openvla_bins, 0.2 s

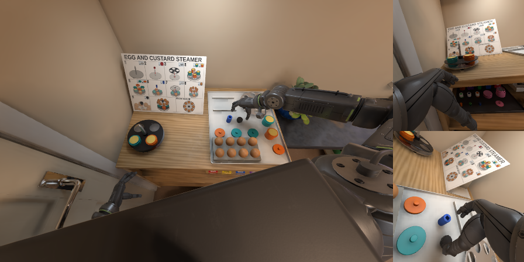R 221 -88 665, 1 49 87, -73 -59 34, 70, tips 12 -2 104, 20 81 105, 6 80 105, -8 34 56, -18 33 50. L -265 238 582, 48 4 87, 33 92 -22, 81, tips 13 10 103, 18 -89 104, 3 -90 105, -11 -90 102, -24 -88 86. Base. Head -15 60. Camera 631, 0 -50 -87

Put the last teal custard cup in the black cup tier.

166 129 130 126 131 135 220 128 128 128 128 128 128 128 128 128 128 128 128 128 128 128 128 128 128 128 128 128 255 128 128 128 128 128 128 128 128 128 128 128 128 128 128 128 128 128 128 128 128
